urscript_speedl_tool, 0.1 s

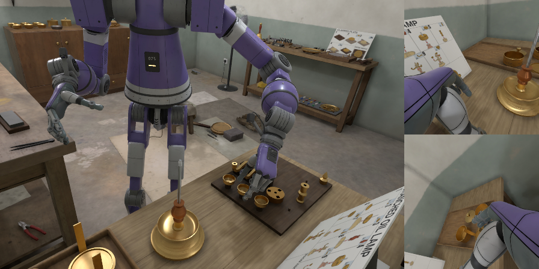R -291 321 614, 84 29 -46, -54 36 -76, 96, tips 15 -12 123, 21 106 124, 4 106 125, -13 107 122. L 152 489 586, -47 88 -5, -6 2 100, 46, tips 15 -5 124, 15 -88 126, 6 -44 74, -10 -40 66. Base. Camera 1365, 3 49 87, 100 -7 0

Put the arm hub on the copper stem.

speedl(in_tool([0.000, 0.000, 0.000, 0.00, 0.00, 0.00]), a=5) # right
rq_move(0) # right
set_thumb([0.000, 0.000, 0.000]) # right
set_index([0.000, 0.000, 0.000]) # right
set_middle([0.000, 0.000, 0.000]) # right
set_ring([0.000, 0.000, 0.000]) # right
speedl(in_tool([-0.207, 0.087, -0.049, -0.19, -0.03, 0.30]), a=5) # left
rq_move(133) # left
set_thumb([0.000, 0.000, 0.000]) # left
set_index([0.000, 0.000, 0.000]) # left
set_middle([0.000, 0.000, 0.000]) # left
set_ring([0.000, 0.000, 0.000]) # left
set_base([0.000, 0.000, 0.00])
